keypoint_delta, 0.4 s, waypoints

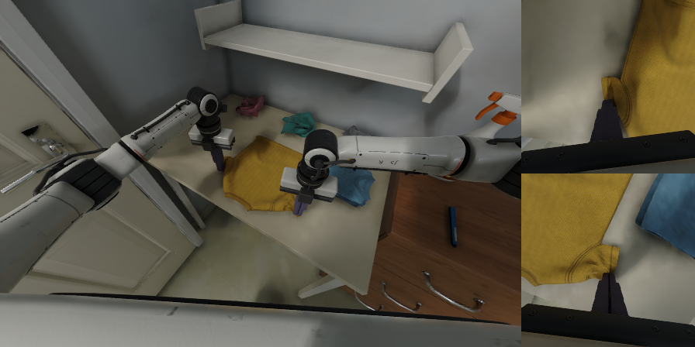R 117 494 247, 0 100 0, 96 0 -27, 2. L -150 494 427, 0 100 0, 98 0 -20, 0. Base. Head 3 52. Camera 1309, 0 78 62, 100 0 0

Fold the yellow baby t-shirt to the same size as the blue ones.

R501501499497500501505500499 L496499502503501496495501501 B500500500 E500500
